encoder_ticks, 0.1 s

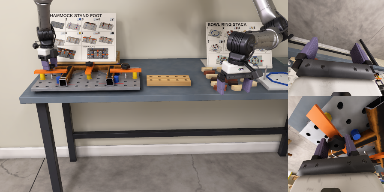R joints -2 81 -124 74 -96 -35 139, -158 -676 110, 0 0 -100, -82 58 0, 49. L joints 35 17 -61 94 38 -97 59, 446 50 180, 0 0 -100, 0 -100 0, 94. Torso joints 613. Base. Camera 1278 -463 593, -88 18 -44, 20 98 0
2026,2967,641,2893,956,1647,3627,49,2444,2244,1355,3113,2485,949,2719,94,613,0,0,2048

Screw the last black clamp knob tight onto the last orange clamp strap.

1999,2945,629,2846,946,1611,3661,60,2444,2244,1355,3114,2485,948,2720,94,613,0,0,2048
